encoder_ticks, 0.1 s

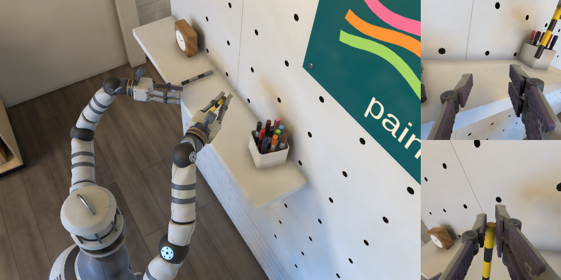R joints 154 -7 113 34 74 50 47, 537 110 1439, 85 53 0, 49 -79 -37, 12. L joints 133 72 119 87 115 57 2, 478 329 1293, 82 -57 -5, -55 -80 22, 50. Torso joints 401. Camera 118 -564 2330, 28 51 -81, 87 -49 0
3803,1965,3336,2432,2887,2621,2578,12,3559,2871,3399,3034,3362,2694,2072,50,401

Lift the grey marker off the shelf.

3843,1999,3262,2482,2803,2623,2541,7,3680,2793,3338,2903,3198,2865,2235,50,401
